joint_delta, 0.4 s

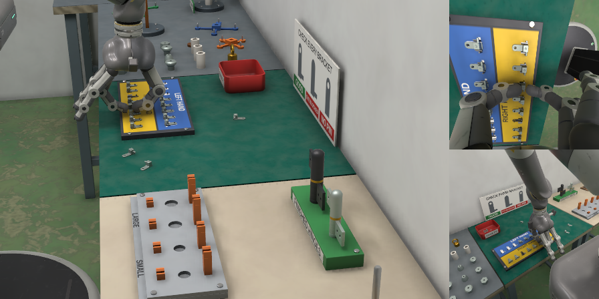R joints -43 46 -49 134 56 42 104, 415 -13 803, -6 0 -100, -99 -8 6, 6, tips 0 -16 158, 30 111 167, 0 13 160, -30 114 166. Torso joints 758. Camera 521 -1571 1446, 6 90 -43, 100 -8 -2

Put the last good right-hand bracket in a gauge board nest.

R496496495501493502504504t500498500i500506496m500502500r500504497
